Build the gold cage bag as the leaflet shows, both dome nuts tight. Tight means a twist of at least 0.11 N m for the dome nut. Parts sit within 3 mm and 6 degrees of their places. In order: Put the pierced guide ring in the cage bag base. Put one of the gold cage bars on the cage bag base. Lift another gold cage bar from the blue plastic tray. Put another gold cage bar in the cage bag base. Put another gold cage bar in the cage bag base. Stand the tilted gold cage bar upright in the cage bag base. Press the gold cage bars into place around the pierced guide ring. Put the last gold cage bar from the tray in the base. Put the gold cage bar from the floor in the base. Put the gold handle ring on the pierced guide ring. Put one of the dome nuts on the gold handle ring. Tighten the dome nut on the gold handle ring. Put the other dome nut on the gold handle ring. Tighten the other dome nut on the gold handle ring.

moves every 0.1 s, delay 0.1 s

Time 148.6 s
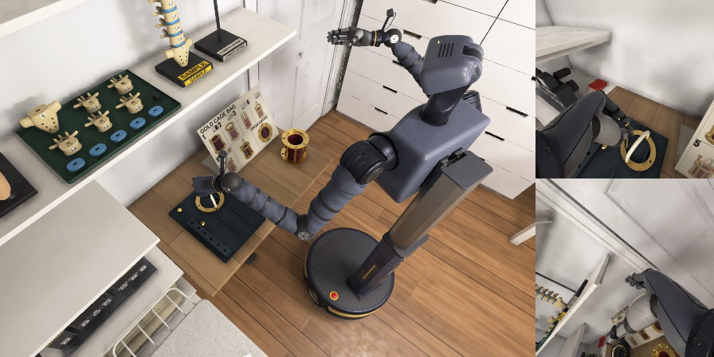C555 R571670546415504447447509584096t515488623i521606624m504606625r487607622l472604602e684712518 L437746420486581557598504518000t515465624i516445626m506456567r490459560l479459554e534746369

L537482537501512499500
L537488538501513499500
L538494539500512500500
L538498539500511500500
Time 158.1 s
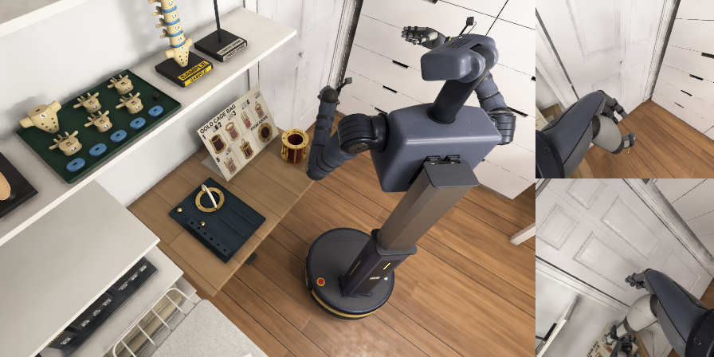C555 R651670554400504497497509600096t515488623i521606624m504606625r487607622l472604602e732712477 L584744542553580528541504409019t515477624i515429625m506457574r490459566l479461560e550751438

B501500420
B501500424
B500500428
B500500434
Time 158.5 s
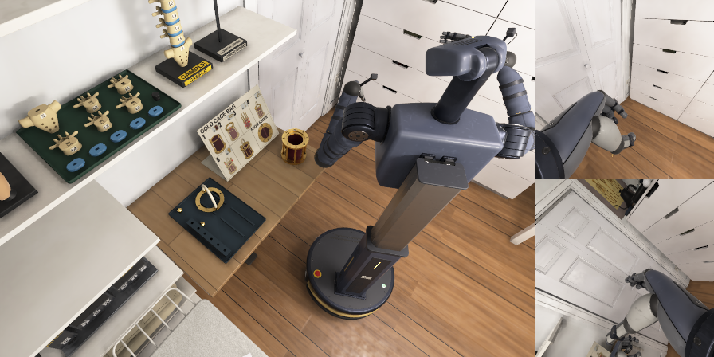C555 R686670544402504520520509598096t515488623i521606624m504606625r487607622l472604602e747712450 L617744548558580515519504402019t515477624i515429625m506457574r490459566l479461560e561751455

B500500440
R498499500 B500500448
L498500500 B500500456
B500500466
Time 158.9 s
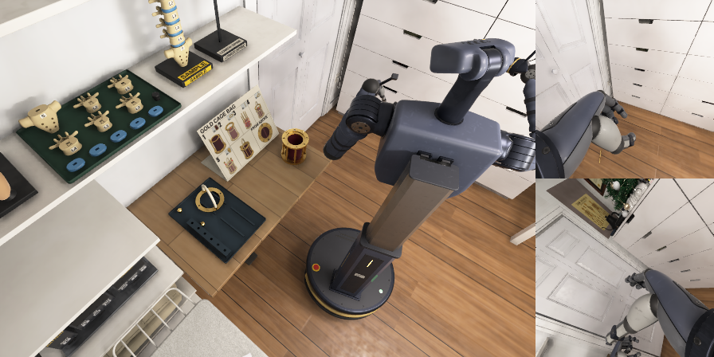C555 R709670532407504536536509593096t515488623i521606624m504606625r487607622l472604602e753712427 L642744548560580505502504400019t515477624i515429625m506457574r490459566l479461560e571751466

R499500501 B500500475
R499500501 B500500484
R498500501 L498500500 B501500494
B506500499
